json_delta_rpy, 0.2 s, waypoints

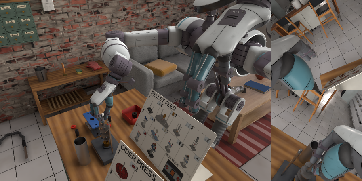R 778 48 220, 1 1 -100, 100 6 1, 0, tips 21 51 152, 34 71 155, 9 63 153. L 679 524 576, 0 0 -100, -98 -19 0, 119, tips 21 14 152, 30 -130 154, 6 -130 154. Base. Camera 989 773 793, -40 -76 -51, -87 48 -3

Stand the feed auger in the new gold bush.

{"right": {"position": {"x": -4.1, "y": -2.7, "z": -7.7}, "rotation": {"roll": -0.2, "pitch": 0.5, "yaw": 0.1}, "thumb": {"thumb_x": 1.0, "thumb_y": 11.6, "thumb_z": -4.1}, "index": {"index_x": -1.9, "index_y": -7.8, "index_z": -2.9}, "middle": {"middle_x": -0.3, "middle_y": -3.3, "middle_z": -1.6}}, "left": {"position": {"x": -0.4, "y": -0.5, "z": -0.4}, "rotation": {"roll": -0.2, "pitch": 0.1, "yaw": -0.3}}, "base": {"forward": -0.5, "left": 0.3, "turn_left": 0.0}}
